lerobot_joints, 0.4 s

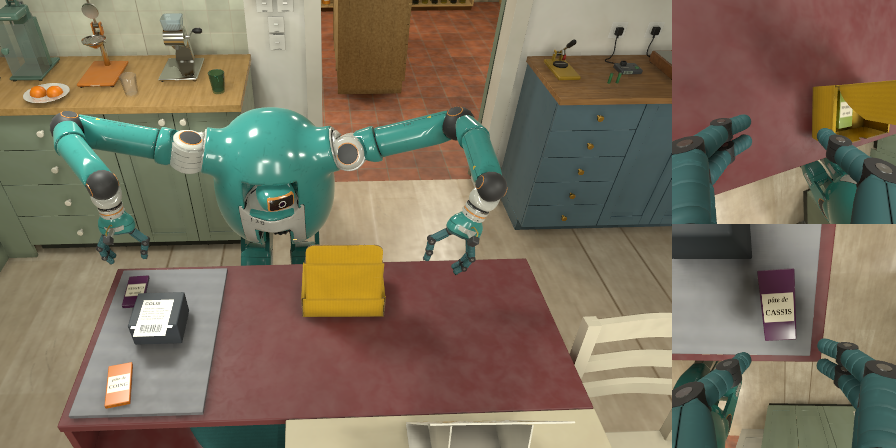R joints 105 114 -79 129 -72 85 -55, 342 -378 114, 1 1 -100, 6 -100 -1, 68, tips 0 -43 145, 12 42 147, -12 42 147. L joints 46 113 -29 90 -45 79 -94, 433 460 152, 15 -40 -90, -10 -91 39, 68, tips 0 43 145, 12 -42 147, -12 -41 147. Torso joints 436. Base. Camera 1412 144 1113, -76 3 -64, 4 100 0
{"right_j1.pos": 105.0, "right_j2.pos": 113.6, "right_j3.pos": -79.0, "right_j4.pos": 128.8, "right_j5.pos": -71.7, "right_j6.pos": 84.8, "right_j7.pos": -55.1, "right_grip.pos": 54, "right_thumb_x.pos": 0.0, "right_thumb_y.pos": -42.9, "right_thumb_z.pos": 145.3, "right_index_x.pos": 11.5, "right_index_y.pos": 42.1, "right_index_z.pos": 146.5, "right_middle_x.pos": -11.5, "right_middle_y.pos": 42.2, "right_middle_z.pos": 146.6, "left_j1.pos": 45.8, "left_j2.pos": 112.7, "left_j3.pos": -29.3, "left_j4.pos": 90.1, "left_j5.pos": -44.8, "left_j6.pos": 78.5, "left_j7.pos": -94.4, "left_grip.pos": 54, "left_thumb_x.pos": 0.0, "left_thumb_y.pos": 43.3, "left_thumb_z.pos": 145.5, "left_index_x.pos": 11.5, "left_index_y.pos": -41.6, "left_index_z.pos": 146.7, "left_middle_x.pos": -11.5, "left_middle_y.pos": -41.4, "left_middle_z.pos": 146.9, "t1.pos": 436.1, "forward.pos": 0.0, "left.pos": 0.0, "turn_left.pos": 0.0}

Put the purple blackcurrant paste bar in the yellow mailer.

{"right_j1.pos": 103.6, "right_j2.pos": 113.6, "right_j3.pos": -79.8, "right_j4.pos": 129.3, "right_j5.pos": -73.3, "right_j6.pos": 82.9, "right_j7.pos": -55.1, "right_grip.pos": 54, "right_thumb_x.pos": 0.0, "right_thumb_y.pos": -42.8, "right_thumb_z.pos": 146.0, "right_index_x.pos": 11.5, "right_index_y.pos": 42.6, "right_index_z.pos": 146.5, "right_middle_x.pos": -11.5, "right_middle_y.pos": 42.7, "right_middle_z.pos": 146.6, "left_j1.pos": 45.8, "left_j2.pos": 112.7, "left_j3.pos": -29.2, "left_j4.pos": 90.1, "left_j5.pos": -44.9, "left_j6.pos": 78.6, "left_j7.pos": -94.3, "left_grip.pos": 54, "left_thumb_x.pos": 0.0, "left_thumb_y.pos": 43.7, "left_thumb_z.pos": 145.4, "left_index_x.pos": 11.5, "left_index_y.pos": -42.0, "left_index_z.pos": 146.8, "left_middle_x.pos": -11.5, "left_middle_y.pos": -41.8, "left_middle_z.pos": 146.9, "t1.pos": 436.2, "forward.pos": 0.0, "left.pos": 0.1, "turn_left.pos": 0.0}
